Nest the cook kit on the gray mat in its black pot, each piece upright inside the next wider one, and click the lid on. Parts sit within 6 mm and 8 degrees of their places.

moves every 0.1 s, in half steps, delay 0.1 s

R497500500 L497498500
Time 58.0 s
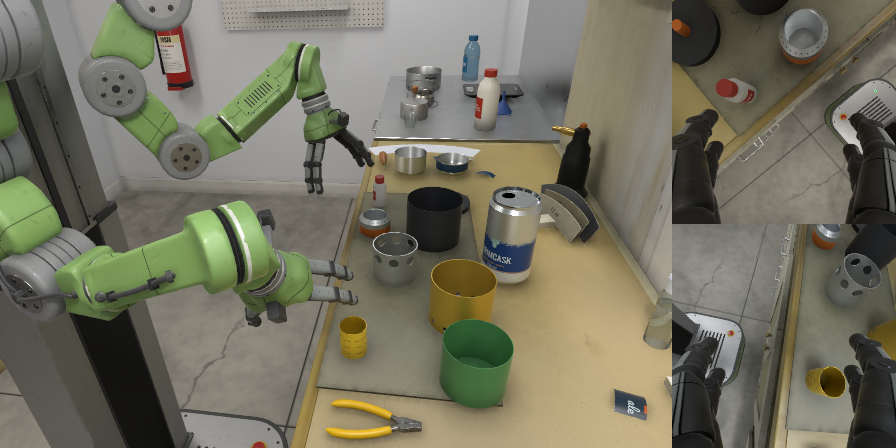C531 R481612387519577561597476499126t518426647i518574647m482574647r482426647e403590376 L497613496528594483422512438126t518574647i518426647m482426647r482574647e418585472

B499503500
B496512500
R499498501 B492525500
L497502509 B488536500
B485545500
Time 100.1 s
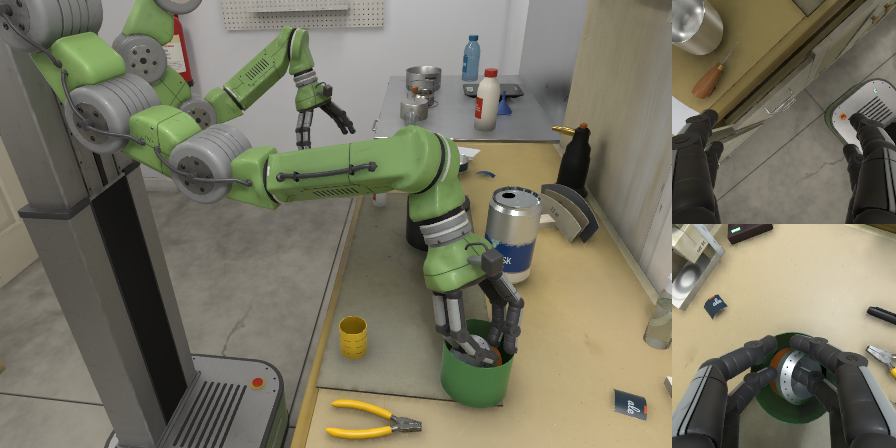C531 R544614362533586461410515458012t518486647i518514647m482514646r482485646e450568413 L488613553528594483422512438126t518574647i518426647m482426647r482574647e409585529

hold
hold
hold
R497498500t500494500i500505500m500505500r500495500
R499496501t500492500i500506500m500506500r500493500
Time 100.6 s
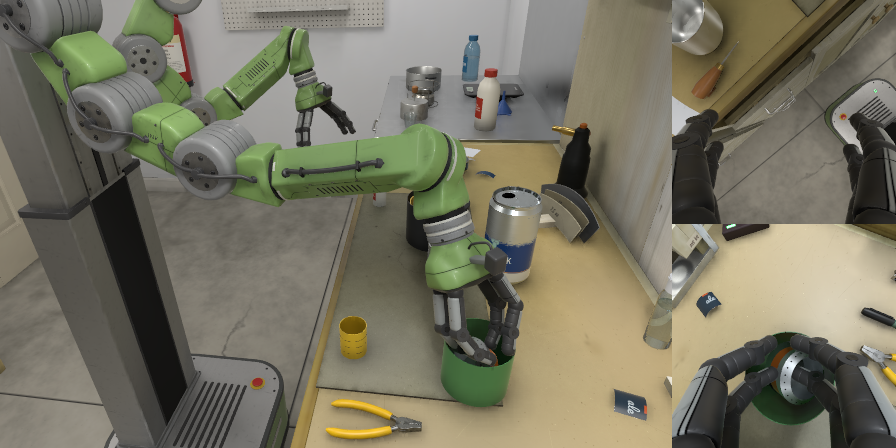C531 R543615362530586459410511458012t518486647i518514647m482514646r482486646e452567413 L488613552528594483422512438126t518574647i518426647m482426647r482574647e409585529

R500492500t500492500r500493500
R500490500t500496500i500504500r500493501
R500488500t500501500m500503500r500494501
R500484503m500501500r500499500
R500480503r500502500
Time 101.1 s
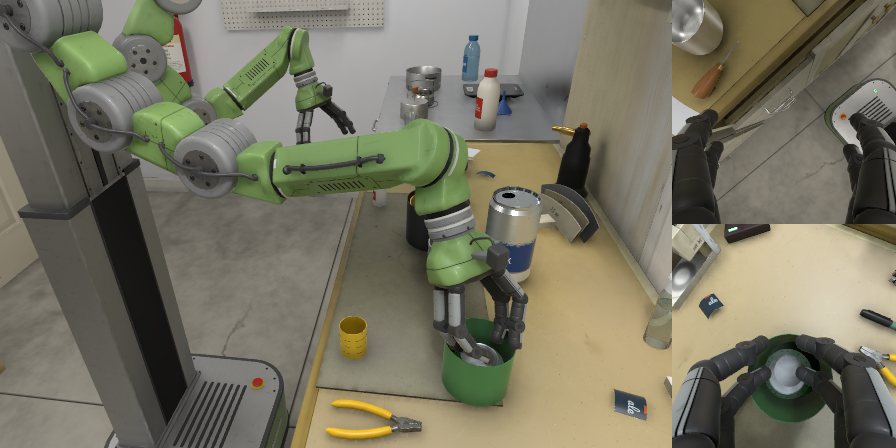C531 R544613362529586459410511458026t518479647i518520646m482520646r482477647e452566413 L488613552528594483422512438126t518574647i518426647m482426647r482574647e409585529

R499478501
R497476500
R497478500
hold
R500494500
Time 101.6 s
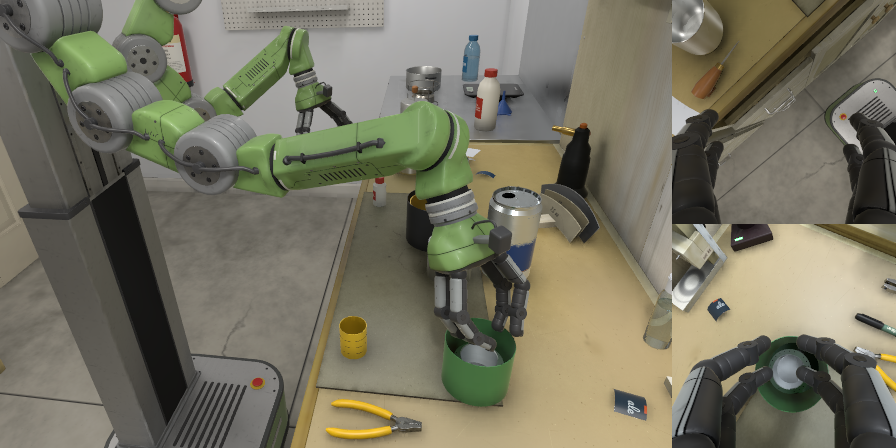C531 R544607362530586459410511458025t518480647i518521646m482520646r482480647e453565413 L488613552528594483422512438126t518574647i518426647m482426647r482574647e409585529

hold
hold
R487484505t500497500i500502500m500503500r500497500
R475472509499502501500t500491500i500508500m500508500r500492500
R450476521499502504500t500490500i500510500m500510500r500489500
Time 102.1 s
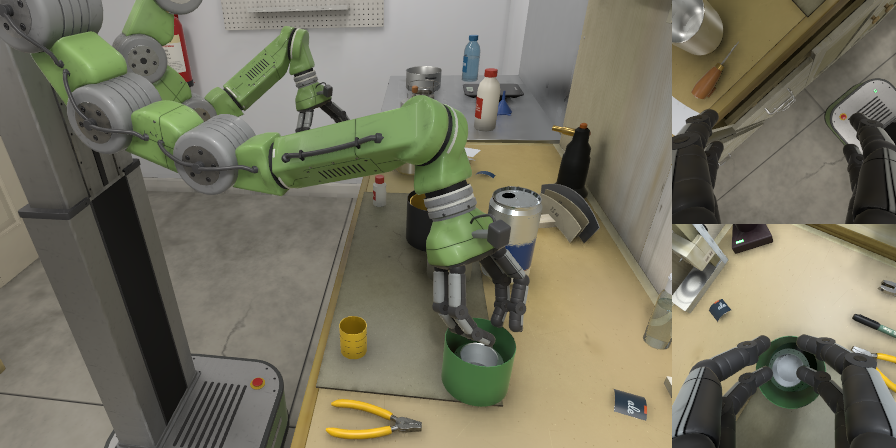C531 R542605362529586459410511458027t518478647i518521646m482522646r482479647e452565413 L488613552528594483422512438126t518574647i518426647m482426647r482574647e409585529

R426488532497500506500
R410498536494500506500r500495500
R403504538494502506500
R403508538496504507500t500499500
R406508538495504509500
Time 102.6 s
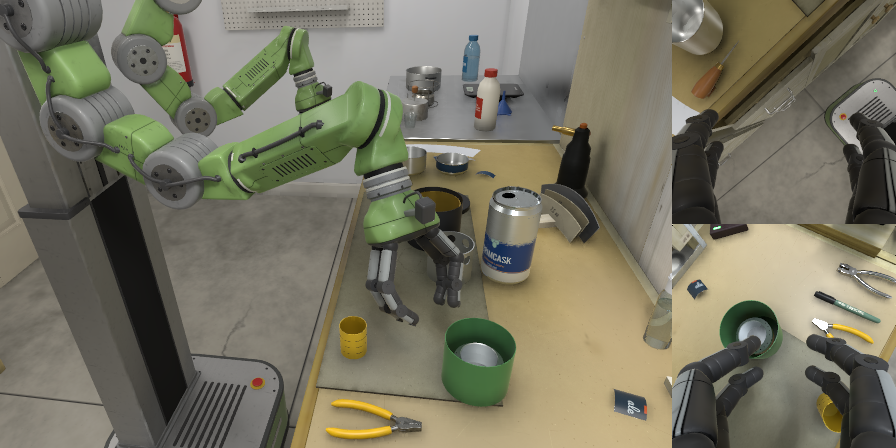C531 R521603371526586455409506459045t518470647i518531647m482531646r482469647e437574420 L488612553528594483422512438126t518574647i518426647m482426647r482574647e409585529

R417504535495502509500
R429500529
R448498520499502504500
R466498512
R483498506
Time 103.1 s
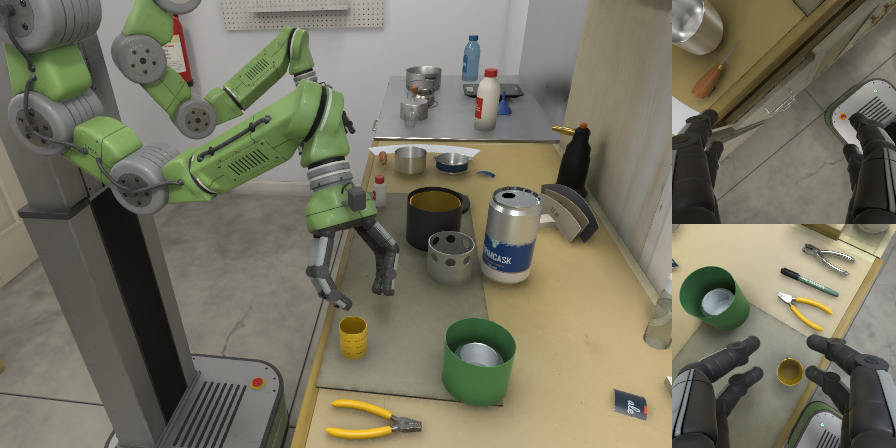C531 R502604378522585452409501460046t518469647i518531647m482531646r482469647e420579426 L488612553528594483422512438126t518574647i518426647m482426647r482574647e409585529

hold
hold
hold
R496516499t500497500i500503500m500503500r500497500
R494536497t500496500i500504500m500504500r500496500
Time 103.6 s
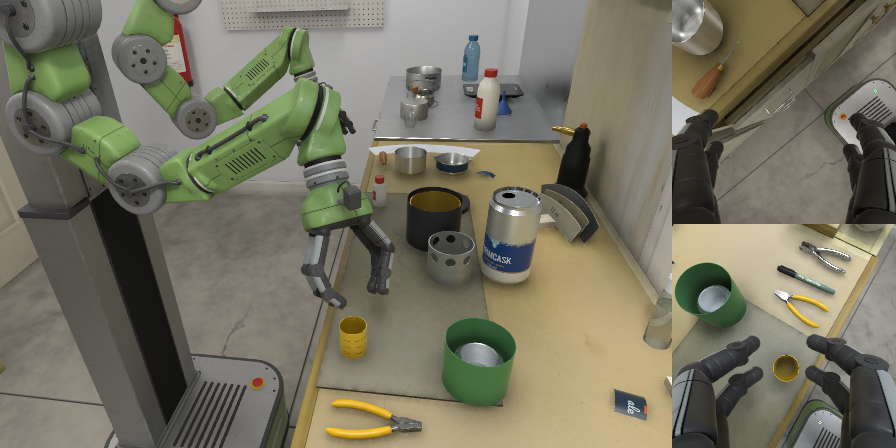C531 R501604379521585452408500460046t518469647i518531647m482531646r482469647e419579427 L488613552528594483422512438126t518574647i518426647m482426647r482574647e409585529

R496546496m500504500
R497546497500498500500
R499538499
R499526499t500503500i500497500m500497500r500503500
R497518500t500509500i500491500m500491500r500509500
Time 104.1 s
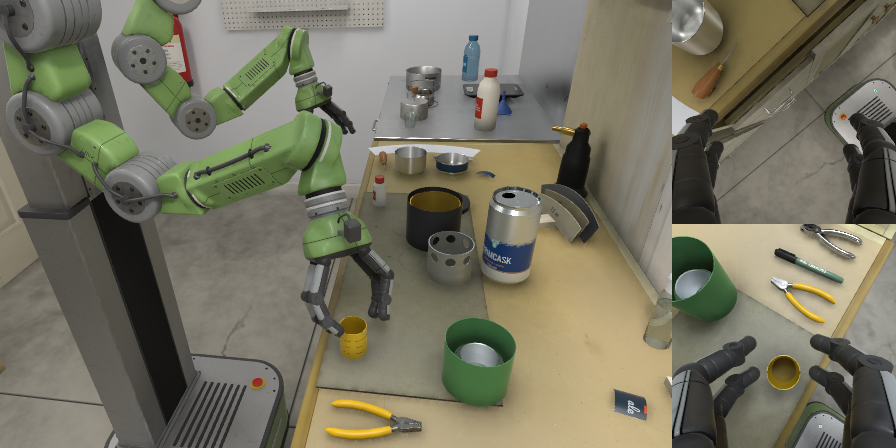C531 R501615378521585452409500459053t518465647i518534646m482535646r482465647e416583427 L488613552528594483422512438126t518574647i518426647m482426647r482574647e409585529

R497514500t500502500i500497500m500497500r500503500
R499508501t500506499i500492499m500492499r500509499
Rt500504500i500497500m500497500r500503500
Rt500505500i500495500m500496500r500505500
Rt500501500i500499500m500499500r500502500
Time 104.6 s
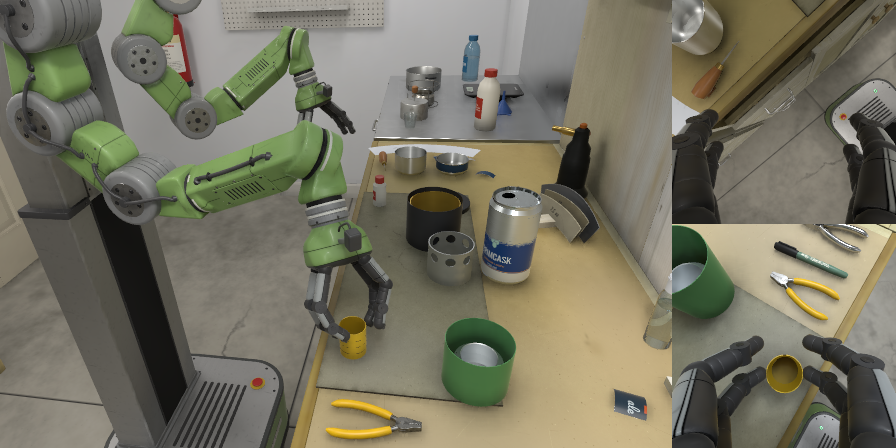C531 R501618378521585452409500459036t518474646i518526646m482527646r482473647e416584427 L488613553528594483422512438126t518574647i518426647m482426647r482574647e409585529

R499496499t500502499i500495499m500494499r500507498
R501482499500498500500t500505498i500490497m500488497r500512496
R507462496500494500500t500507498i500489497m500487496r500513496
R528442488500486500500
R550432479500478500500r500512497
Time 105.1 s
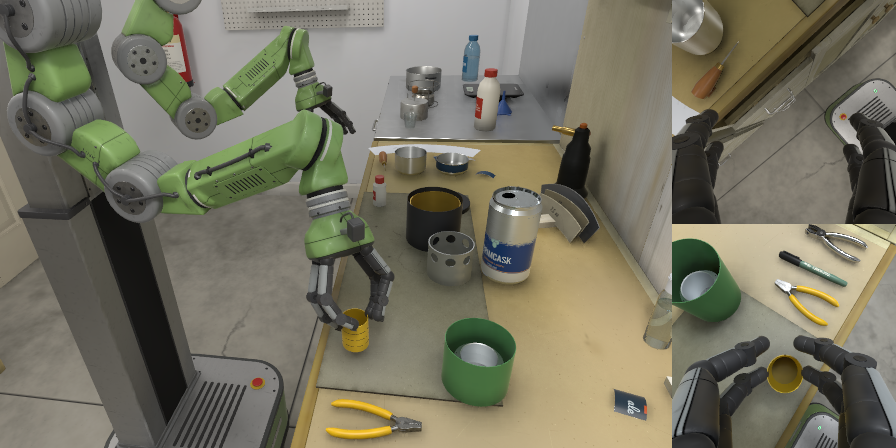C531 R503613377523585453410500456020t518480645i518516644m482526646r482475646e417583427 L488613553528594483422512438126t518574647i518426647m482426647r482574647e409585529

R570432473500470500500t500495502i500509503m500498501r500501501
R580438468499466499500
R576446470500470497500
R564456473500476497500m500496500r500503500
R548470479499484499500
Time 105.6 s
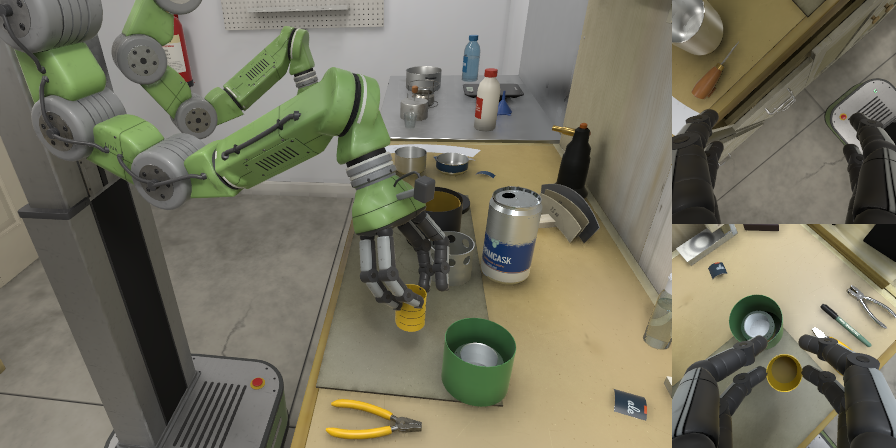C531 R523596370535585461425500434031t518476646i518523646m482526647r482473647e433574419 L488613552528594483422512438126t518574647i518426647m482426647r482574647e409585529

R529480487500492500500m500495499r500504499
R513488495501496499500r500505499
R503496500m500495499
Rr500506499
R497498500499500499500m500494498
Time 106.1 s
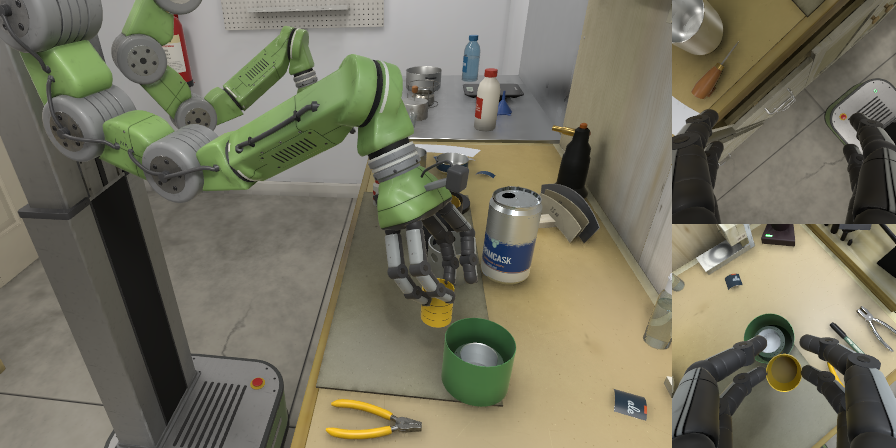C531 R529593367537585463429500429032t518476646i518524646m482526647r482474647e439569416 L488613552528594483422512438126t518574647i518426647m482426647r482574647e409585529

Rr500507498
hold
Rm500494498
R501500501m500493498r500507498
R518500495r500508498
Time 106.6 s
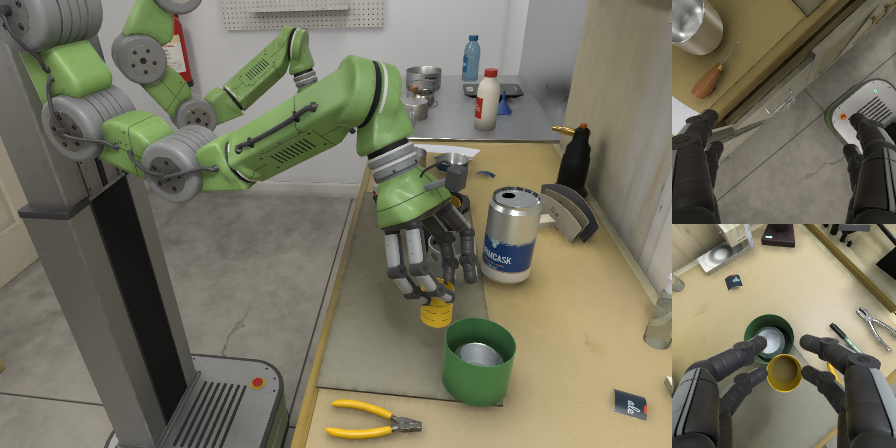C531 R529593367537585462429500429032t518476646i518524646m482526647r482474647e439569416 L488613552528594483422512438126t518574647i518426647m482426647r482574647e409585529

R539500491
R552502486m500492498
R556510484
R544522489r500509497
R524532495m500491498
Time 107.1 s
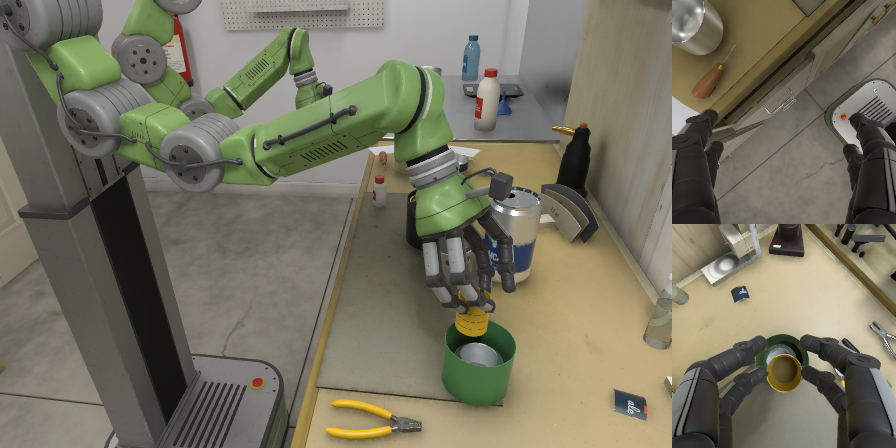C531 R542595364537585462429499430032t518476646i518524646m482526647r482474647e448564413 L488613552528594483422512438126t518574647i518426647m482426647r482574647e409585529

R508540500
R500544500
R497542500m500490498r500509498
R497534500
R496526499
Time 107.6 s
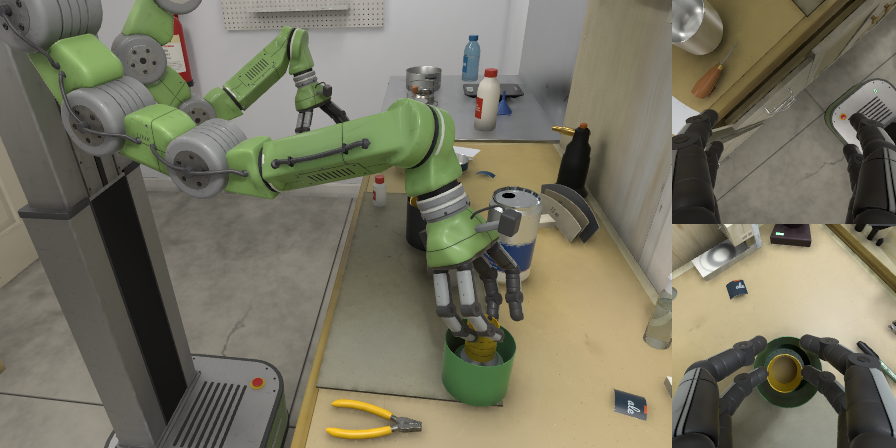C531 R544606363537585462429500430032t518476646i518524646m482526647r482475646e449566413 L488612552528594483422512438126t518574647i518426647m482426647r482574647e409585529

R494520497m500489497r500510498
R491510495
R490502493
R494500497m500489497
R502502504t500497500i500504500m500492497r500508497
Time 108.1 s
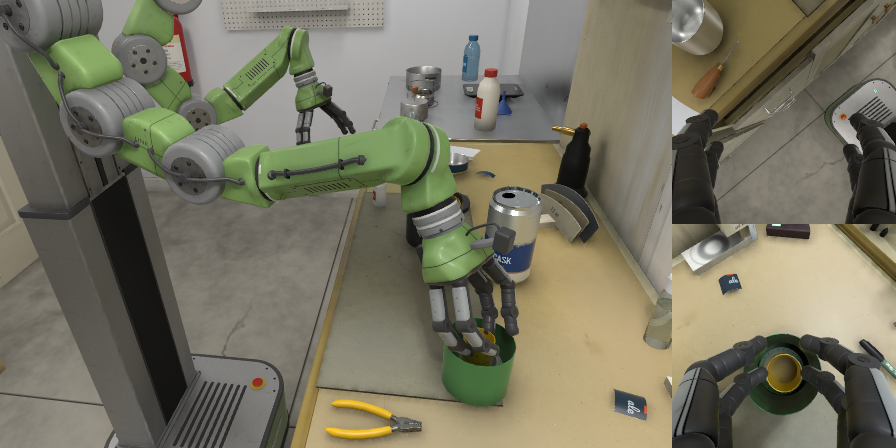C531 R543610362537585462429500429032t518476646i518524646m482525647r482475647e448569413 L488613552528594483422512438126t518574647i518426647m482426647r482574647e409585529

R503502506t500492500i500508500m500498498r500502498
Rm500499498r500501498
Rm500500499r500500499
Rm500501499r500499499
Rm500502500r500499500
Rm500503500r500498500
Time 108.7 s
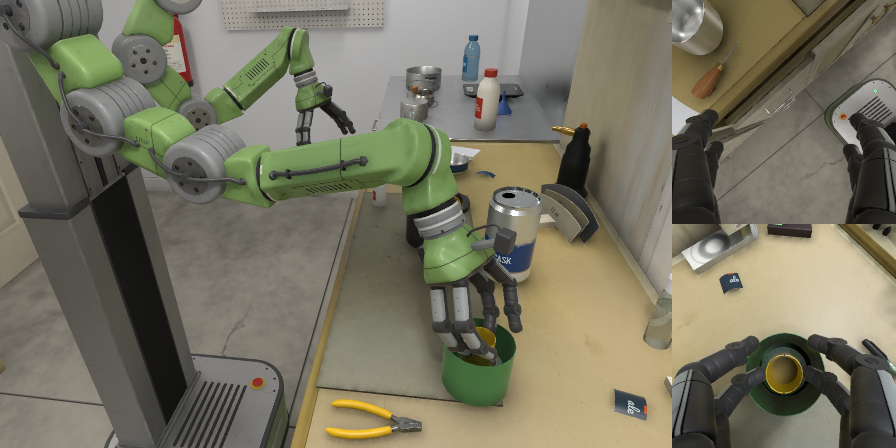C531 R543611363537585462429500429047t518468646i518532647m482527645r482473645e448569413 L488613552528594483422512438126t518574647i518426647m482426647r482574647e409585529

Rm500503501r500497501
Rm500504501r500496501
hold
hold
R497482503t500495500i500506500m500506500r500494500
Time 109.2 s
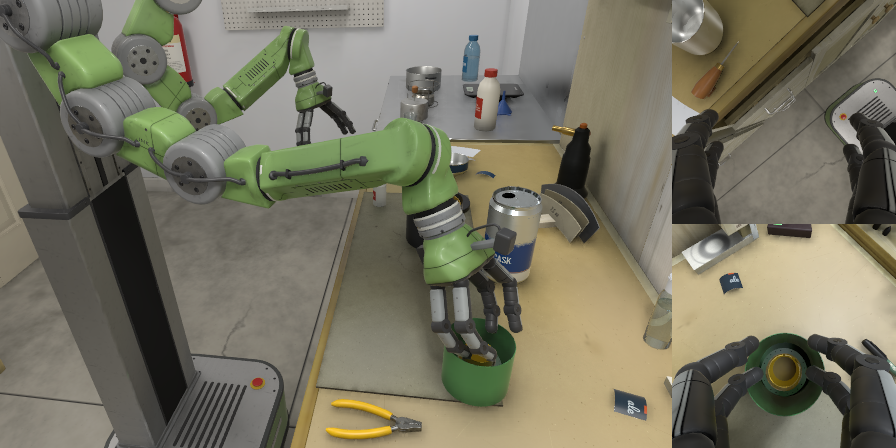C531 R543611363537585462429500429048t518468646i518532647m482531646r482469646e448569413 L488613552528594483422512438126t518574647i518426647m482426647r482574647e409585529

R496466510501498501500t500489500i500511500m500512500r500488500
R490464534501496501500t500484500i500516500m500516500r500484500
R485470560503494503500t500485500i500515500m500516500r500484500
R482480580504492504500
R484486592504490504500
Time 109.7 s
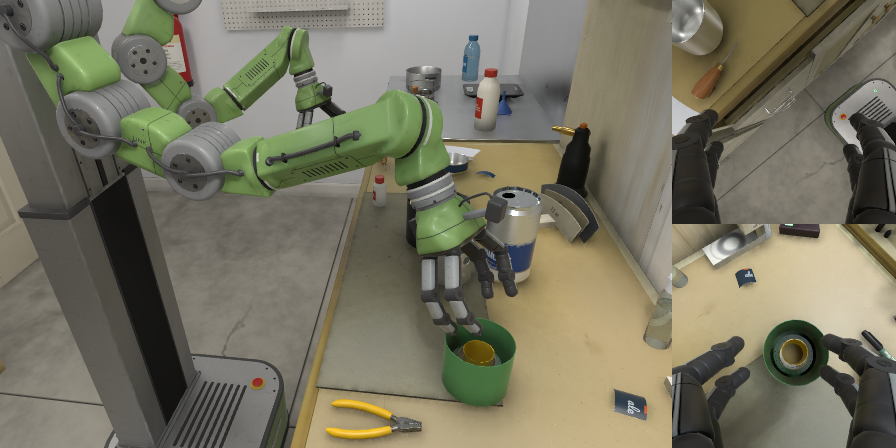C531 R541604372538586465432500427081t518451647i518548647m482548647r482452647e447568416 L488612552528594483422512438126t518574647i518426647m482426647r482574647e409585529

R487492598504488507500m500502500
R490494598504488507500i500501500
R494496596504488507500i500501500
R498498598507486507500
R505496596507488507500
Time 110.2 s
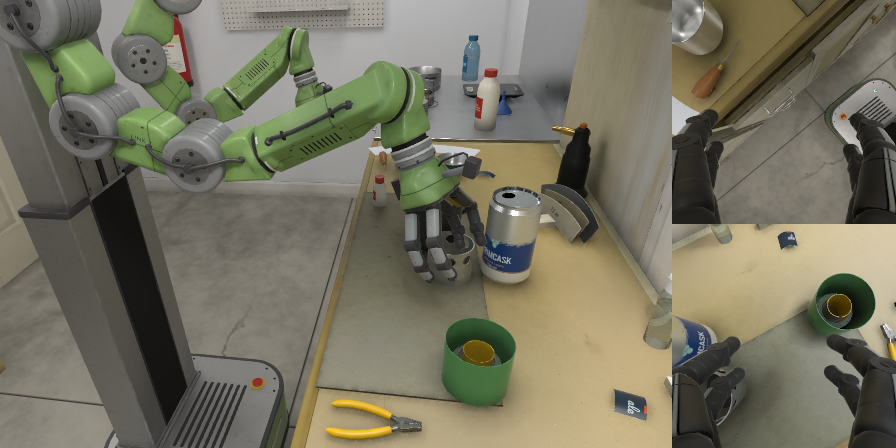C531 R539602399537589473440500420086t518449647i518551647m482551646r482449646e443570425 L488613553528594483422512438126t518574647i518426647m482426647r482574647e409585529

R509496592504490507500
R515494580504490504500
R516494565503492503500
R515492545
R512494528501498501500
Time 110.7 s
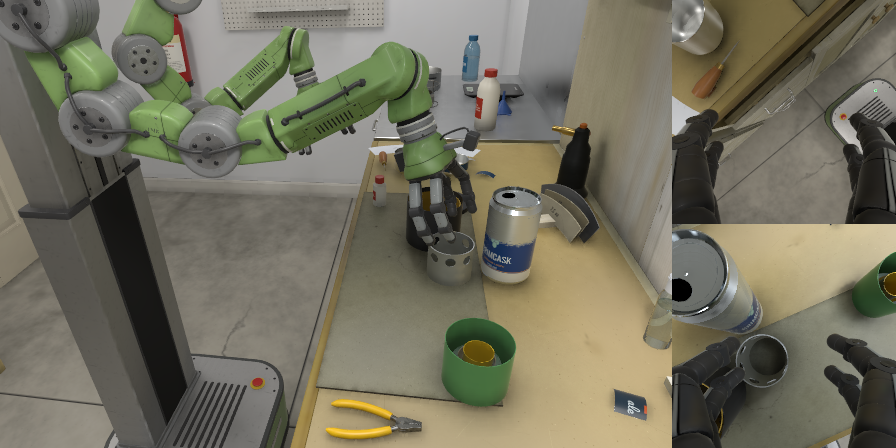C531 R543601421535591478448500415087t518449647i518551647m482551646r482449646e447567433 L488613553528594483422512438126t518574647i518426647m482426647r482574647e409585529

R505496513
hold
hold
R496498499501500499500
hold
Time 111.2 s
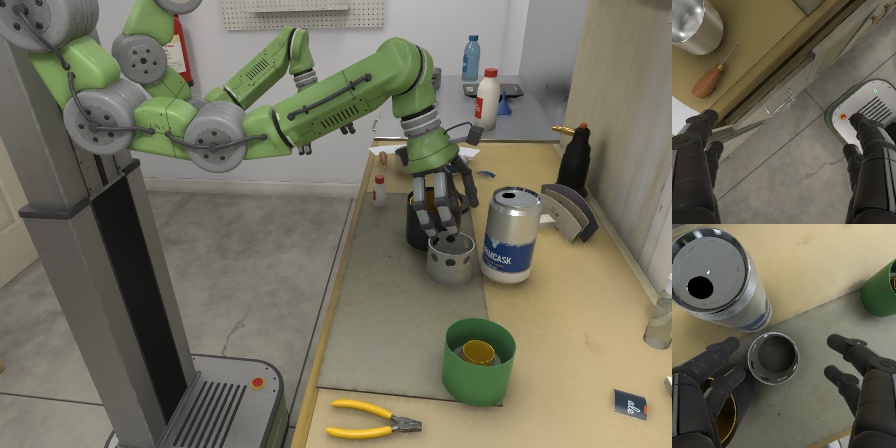C531 R544600423534592479448500415087t518449647i518551647m482551646r482449646e449566434 L488613553528594483422512438126t518574647i518426647m482426647r482574647e409585529

R503508503t500497500i500503500m500503500r500497500
R513522507
R516536510t500498500m500502500
R516544510r500499500
R510544507
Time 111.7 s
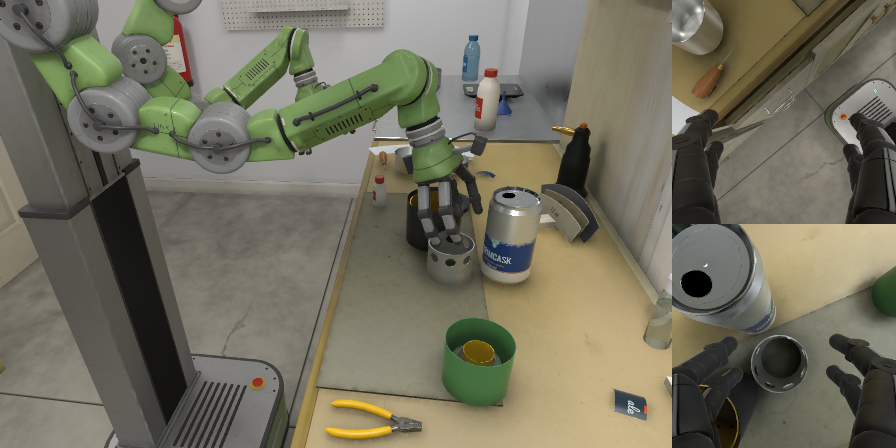C531 R547607425534592479448500415092t518446647i518554647m482554647r482446647e450566435 L488613553528594483422512438126t518574647i518426647m482426647r482574647e409585529

R504530501
R499522499t500506500i500495500m500495500r500505500
R497516497i500490500
R499512499i500495500m500495500r500505500
Ri500495500m500495500r500505500
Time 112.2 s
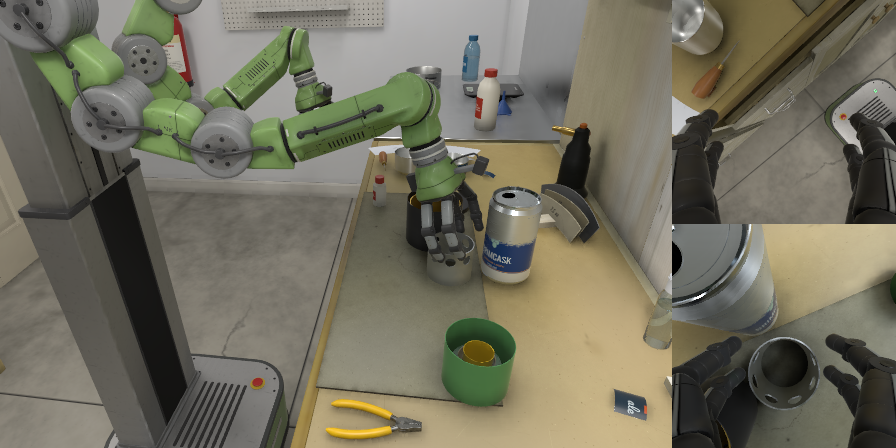C531 R548614425535592479448500415081t518451647i518548647m482550646r482450646e450568435 L488613553528594483422512438126t518574647i518426647m482426647r482574647e409585529

R497500500i500497500m500495500r500505500
Rt500501500r500505500
Rt500503500m500499500r500501500
Rt500504500
Rt500502500i500495500m500494500r500505500
Rt500504500i500490499m500489500r500511500
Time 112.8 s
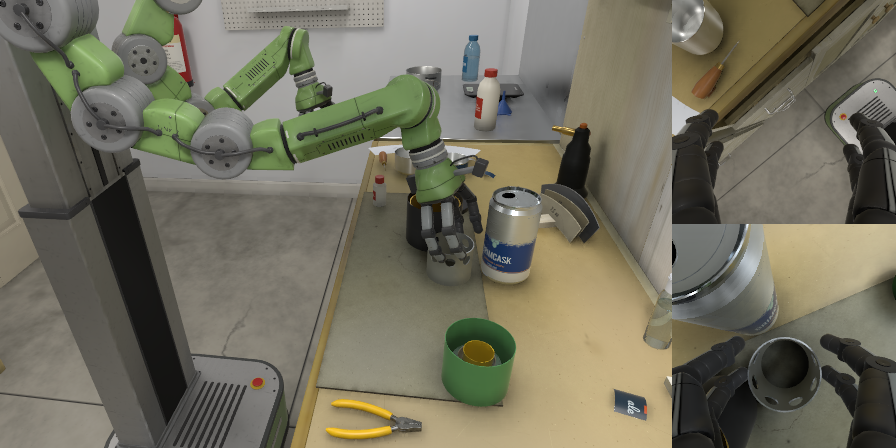C531 R548615425535592479448501415074t518454647i518544647m482547646r482453646e450569435 L488613553528594483422512438126t518574647i518426647m482426647r482574647e409585529

R497490497t500507500i500486499m500484499r500516499
R493472493t500501500i500504500m500498500r500502500
R477458478t500498500r500502500
R456448456500502500500m500498500
R445448436i500504500m500497500r500504500
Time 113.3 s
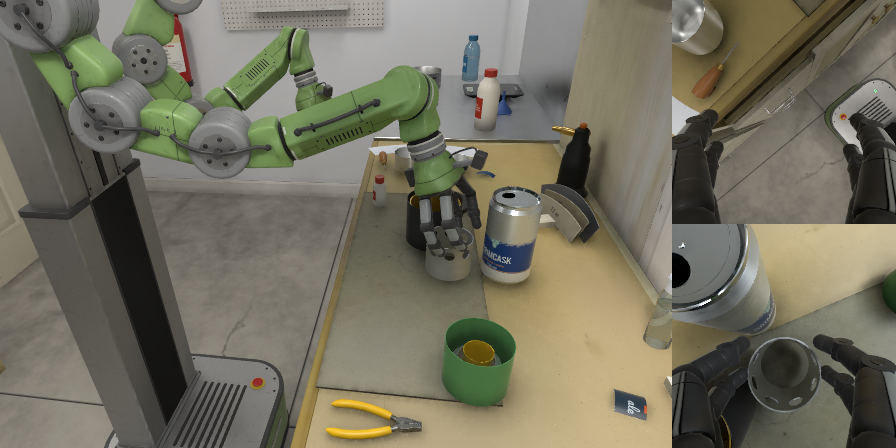C531 R546610423535591479448501415066t518458647i518540647m482546647r482454647e449568434 L488613553528594483422512438126t518574647i518426647m482426647r482574647e409585529

R440452424500504500500m500496500
R444456414r500505500
R454460406499504501500m500495500
R468462400499506501500
R483466399500506503500r500506500
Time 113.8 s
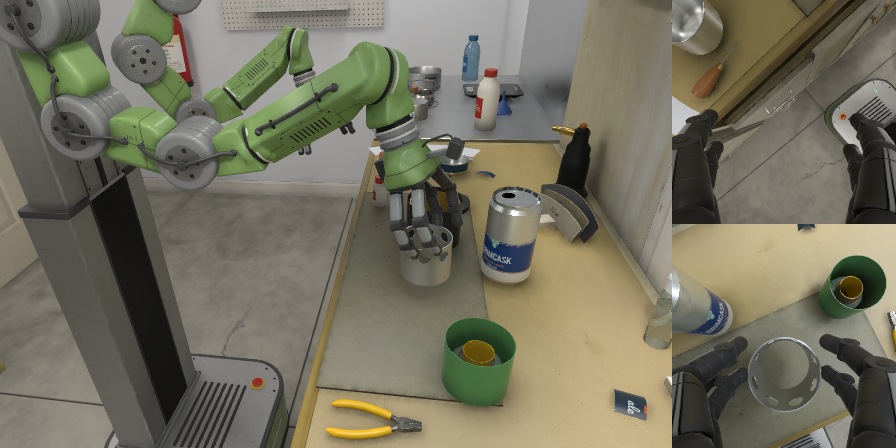C531 R532597402535591479446501416071t518456647i518544647m482546647r482454647e440569426 L488612553528594483422512438126t518574647i518426647m482426647r482574647e409585529

R503470404m500494500
R521476415499504501500r500507500
R527482434m500493500
R524488460r500507500
R515492481m500492500
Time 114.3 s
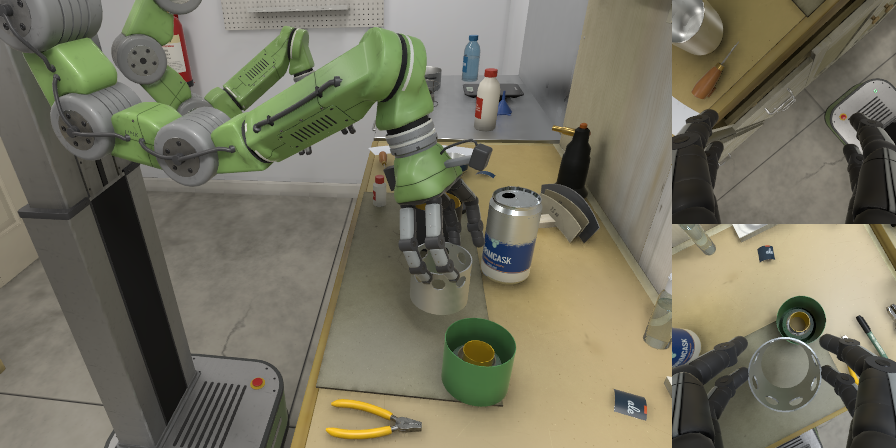C531 R534590378533592478443500418071t518456647i518544647m482546647r482454647e446562415 L488613552528594483422512438126t518574647i518426647m482426647r482574647e409585529

R504496493r500508500
Rm500492500
hold
Rm500491500
R499498501r500509500
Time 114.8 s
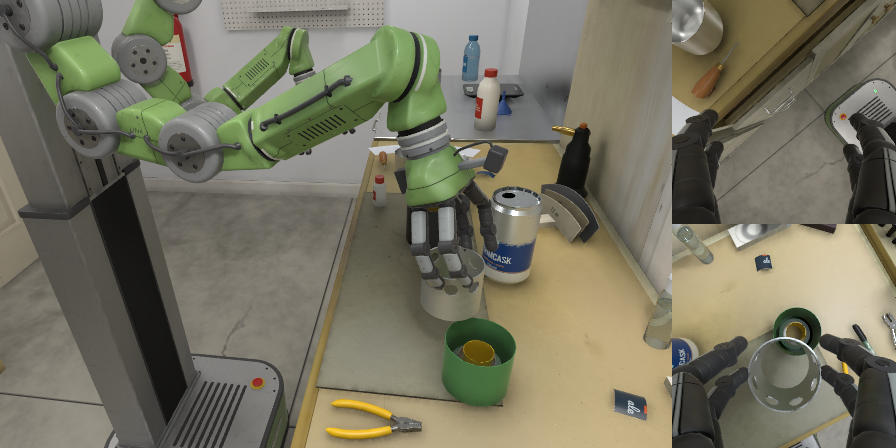C531 R537590375533592477443500418071t518456647i518544647m482546647r482454647e448560414 L488612553528594483422512438126t518574647i518426647m482426647r482574647e409585529

R505498491m500490500
R515498473
R523502458r500510499
R528506450500500497500
R524512454m500490499
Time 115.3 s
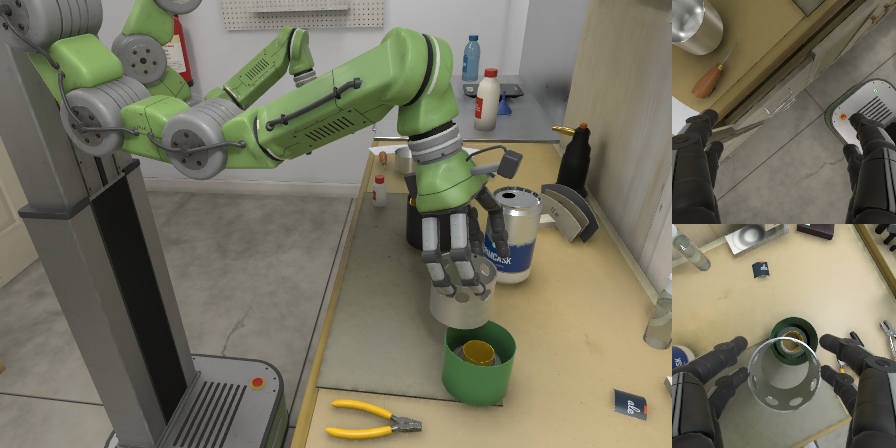C531 R540590370533592477443500418071t518456647i518544647m482545647r482454647e451558411 L488613553528594483422512438126t518574647i518426647m482426647r482574647e409585529

R515520470m500489499r500510499
R505526486r500511499
R500524497m500489499
R499522501
R497528503m500488499
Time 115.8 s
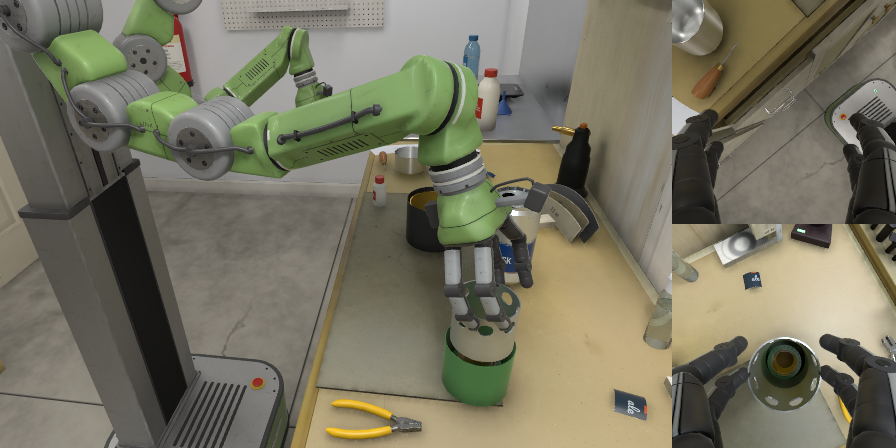C531 R544596363534591477443501418071t518456647i518544647m482545647r482455646e454557407 L488612552528594483422512438126t518574647i518426647m482426647r482574647e409585529

R497536500r500512500
R497544500
R497542500
R496536502m500487499
R497520503t500494500i500506500m500493500r500507500
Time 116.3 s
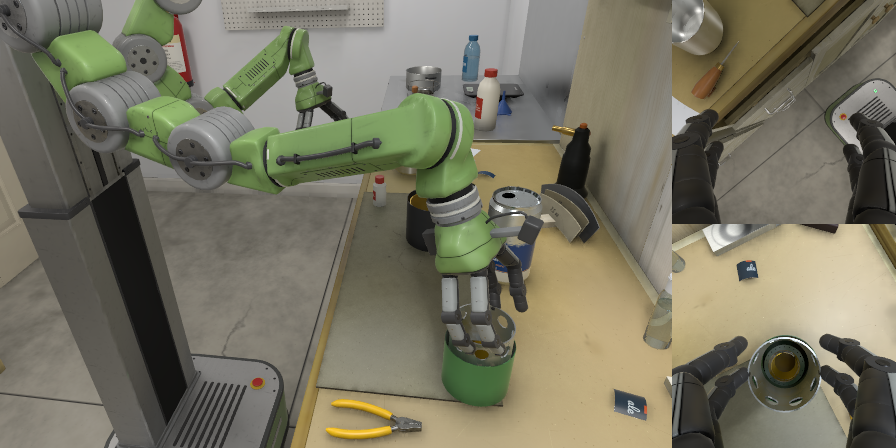C531 R544606363534591477443501418071t518456647i518544647m482545646r482455647e453561407 L488613552528594483422512438126t518574647i518426647m482426647r482574647e409585529

R497508503t500488500i500512500m500500501r500500501
Rt500485500i500515500m500507501r500493501
Rm500509501r500491501
Rm500510500r500490500
Rm500508499r500492499
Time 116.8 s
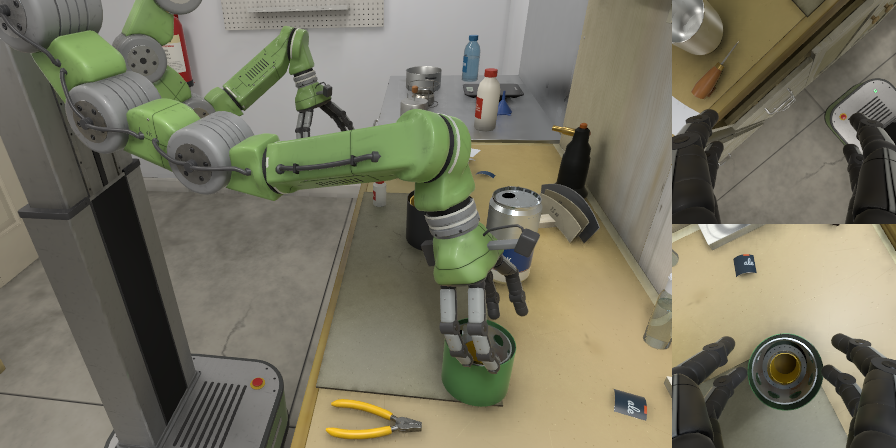C531 R544609363534591477443501418100t518442647i518557647m482551648r482449648e453562408 L488612552528594483422512438126t518574647i518426647m482426647r482574647e409585529

Rm500506499
Rr500497499
hold
hold
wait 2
R497500500496500496500
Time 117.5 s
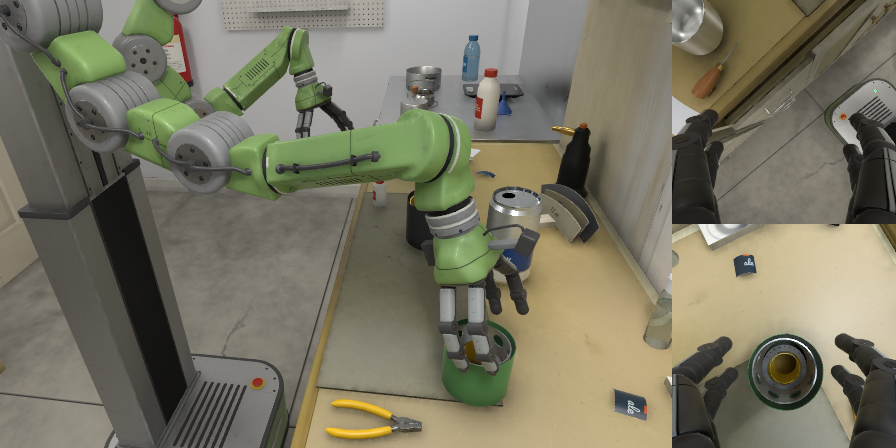C531 R544609363534591477443501418103t518440647i518559647m482559647r482441647e453562408 L488613552528594483422512438126t518574647i518426647m482426647r482574647e409585529

R494504500491500489500
R493506502488500483500
R492506503484502479500
R493506504484502479500
R493506504487500482500t500503500i500498500m500498500r500502500
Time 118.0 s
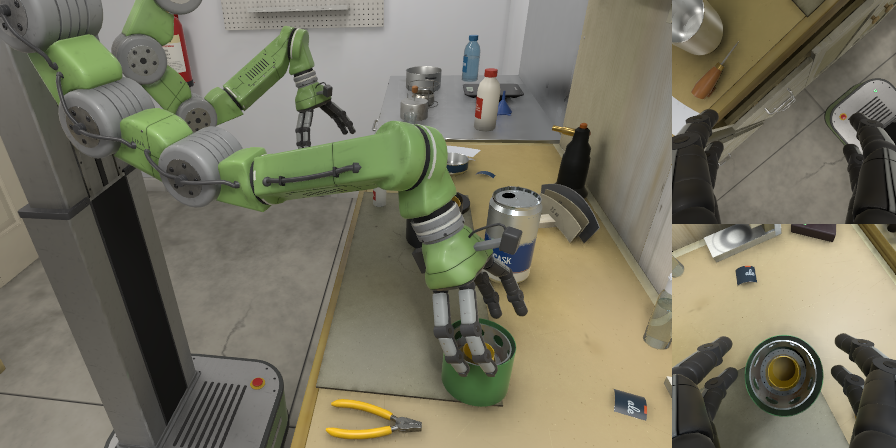C531 R544610363544585469442500418103t518440647i518559647m482559647r482441647e446570411 L488612552528594483422512438126t518574647i518426647m482426647r482574647e409585529

R496504504491500486500t500505501i500494501m500495501r500506501
R497504503494500492500t500502500i500498500m500498500r500502500
Rt500504501i500495501m500494501r500506501
Rt500508500i500488501m500488501r500512501
Rt500500499i500498500m500498500r500502500
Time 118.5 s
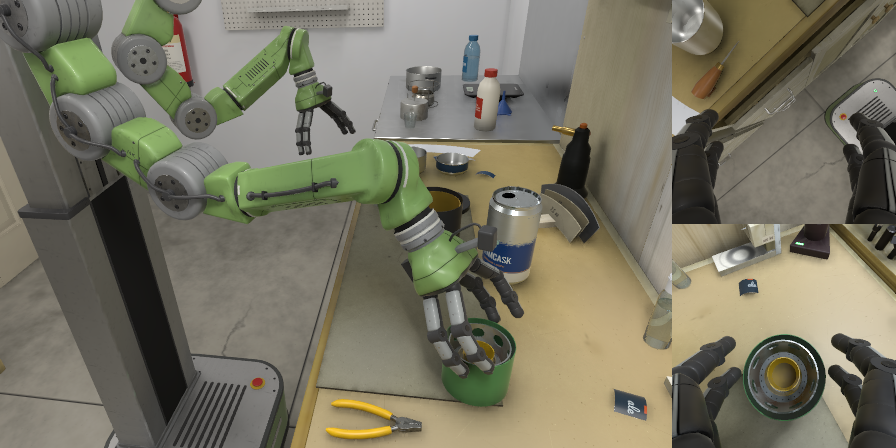C531 R543612363552577463442500418096t518444647i518556647m482556647r482445647e440576415 L488613552528594483422512438126t518574647i518426647m482426647r482574647e409585529

Rt500503500i500493500m500493500r500507500
Rt500507500i500488499m500487499r500514499
Rt500513500i500481499m500480499r500520499
Rr500519499
Rt500504500i500493500m500483500r500518500
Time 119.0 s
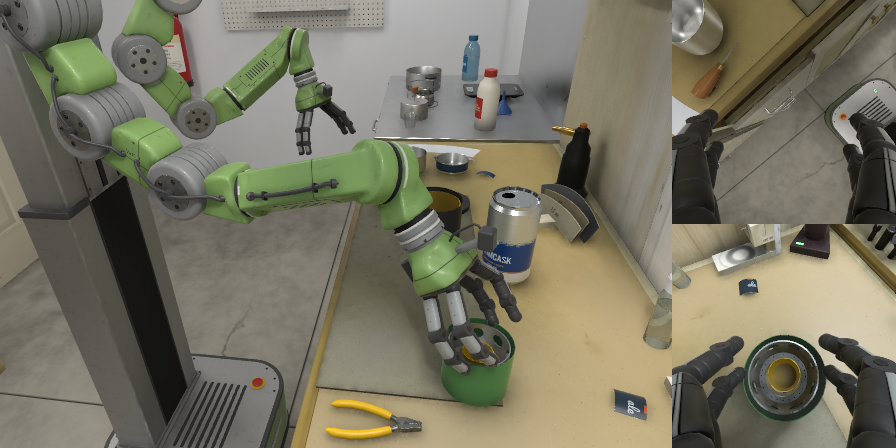C531 R543612363552577463442500418069t518455647i518540647m482550647r482450647e440576415 L488613552528594483422512438126t518574647i518426647m482426647r482574647e409585529

Rt500493500i500514500m500498500r500501500
Rm500498499r500501499
Rr500502499
hold
Rm500496500r500504500
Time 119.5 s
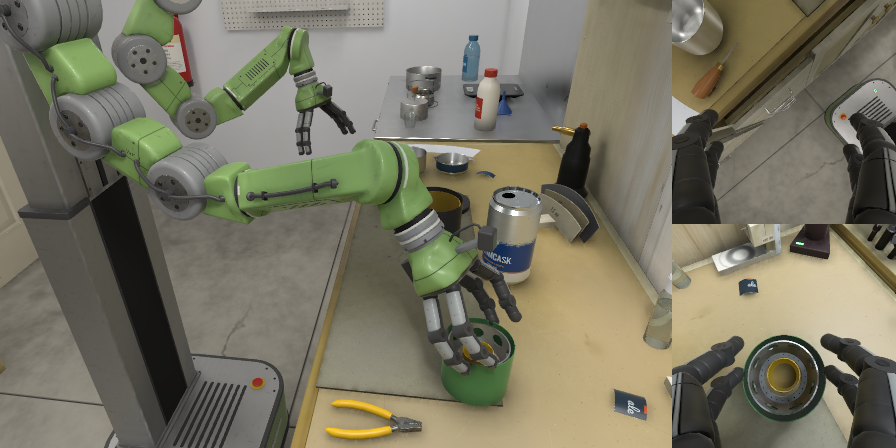C531 R543612363552577463442500418078t518452647i518546647m482551647r482449646e440576415 L488613552528594483422512438126t518574647i518426647m482426647r482574647e409585529

Rr500504500
R497490503m500495500r500505500
R497474509500498500500
R494462527500494500500m500494500r500506500
R489454550500492500500
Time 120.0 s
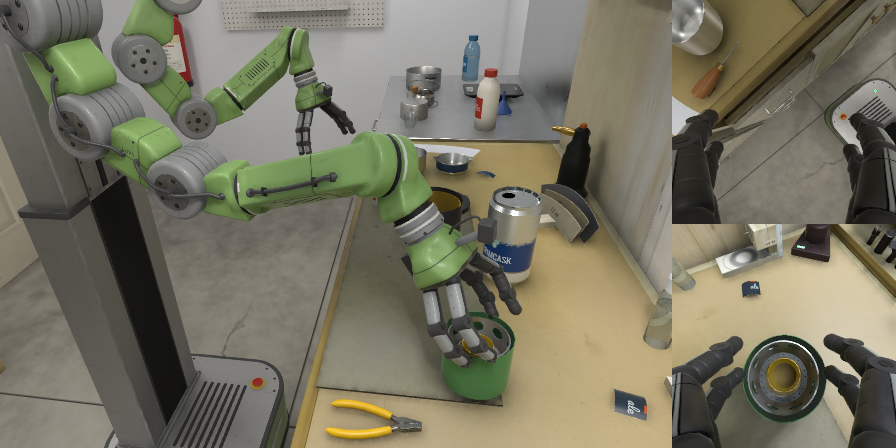C531 R543608365553577464443500418080t518452647i518548647m482551646r482449646e440576415 L488613552528594483422512438126t518574647i518426647m482426647r482574647e409585529

R486454567500490500500m500494500
R485458577500488500500m500493500r500507501
R485464580500486500500
R485466580500484500500
R484468581501482501500m500492500r500508500
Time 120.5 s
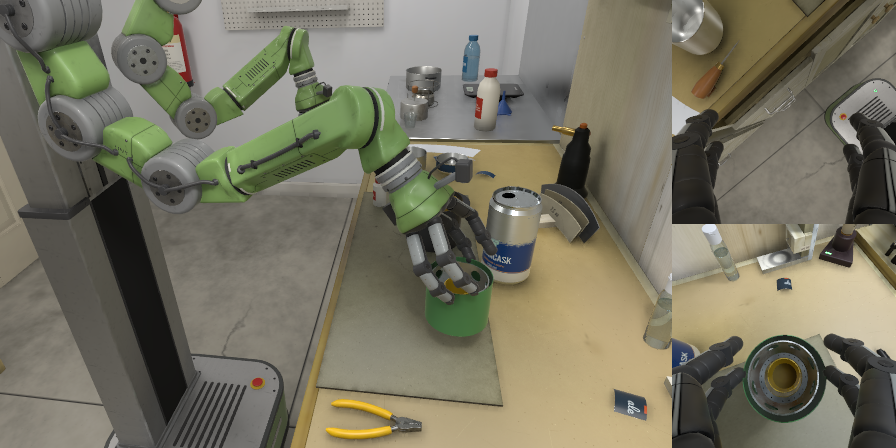C531 R540597384557576469453500412080t518451647i518548647m482550646r482449647e435577421 L488613553528594483422512438126t518574647i518426647m482426647r482574647e409585529

R484470581501482501500
R484472584500482500500r500509500
R484474584500482500500m500491501
R484474584501482501500
R484476584503480500500r500509500
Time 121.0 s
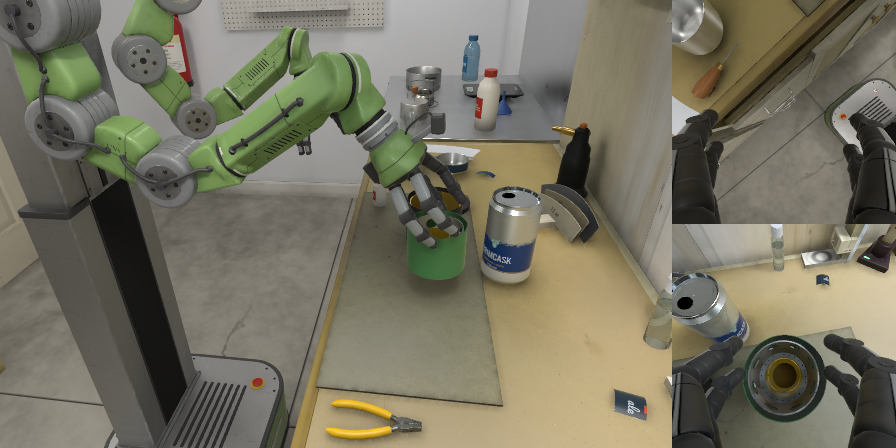C531 R536590407561576479468499405080t518451647i518548647m482550646r482450647e430577428 L488613553528594483422512438126t518574647i518426647m482426647r482574647e409585529

R484478584501480499500m500490500r500510500
R484480584501482501500
R484480584501482501500
R484482584500482500500m500489500
R482486585500484500500r500511500
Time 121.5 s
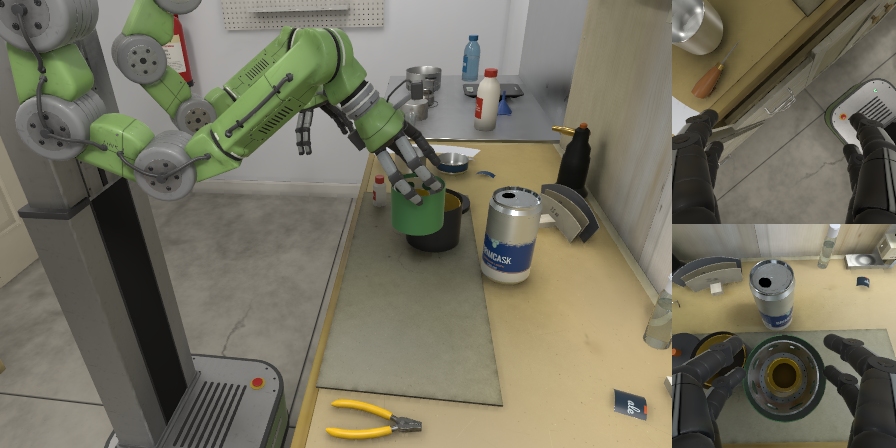C531 R532584430564577490485500401080t518451647i518548647m482550647r482450647e427577433 L488613553528594483422512438126t518574647i518426647m482426647r482574647e409585529

R482486585500484500500
R484488581501486501500
R485494574503490500500m500488500r500512500
R486498561501492499500
R490500546500494500500
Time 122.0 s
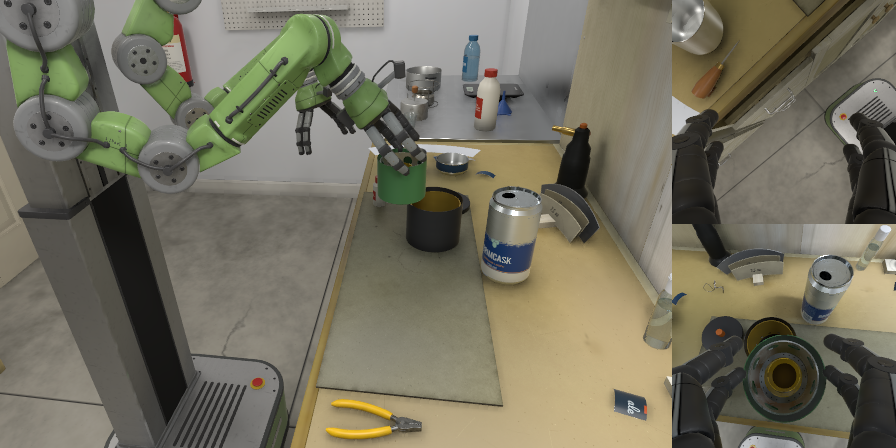C531 R528582453564576498497500400081t518451647i518548647m482550647r482450647e425576439 L488613553528594483422512438126t518574647i518426647m482426647r482574647e409585529

R492498526
Rm500487500r500513500
R497498500
Rm500487499r500513499
Rr500514499
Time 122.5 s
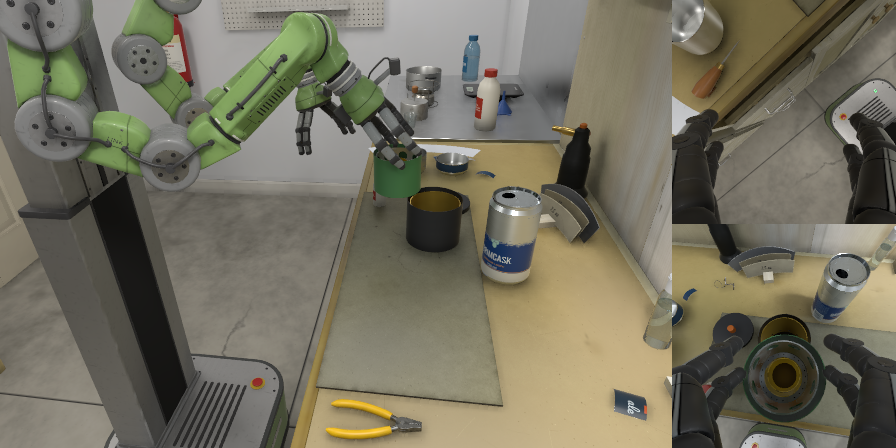C531 R527582458564577499499500400081t518451647i518548647m482550647r482450647e424576441 L488613553528594483422512438126t518574647i518426647m482426647r482574647e409585529

Rm500486499
hold
R508498500
R528498499r500514500
R545500499m500485500
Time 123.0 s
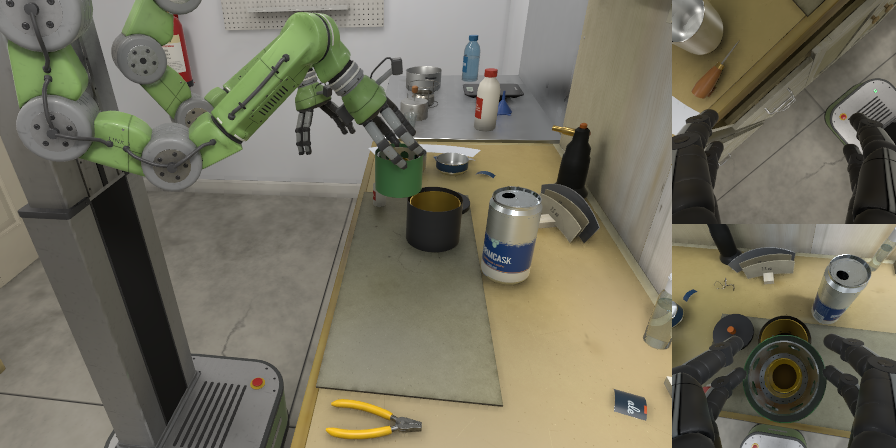C531 R529582458564577499499500400081t518451647i518548647m482550646r482450646e425576441 L488613553528594483422512438126t518574647i518426647m482426647r482574647e409585529

R554502499r500515500
R557504499501498499500
R555508497501498499500m500484500
R541514498
R521520498r500516500
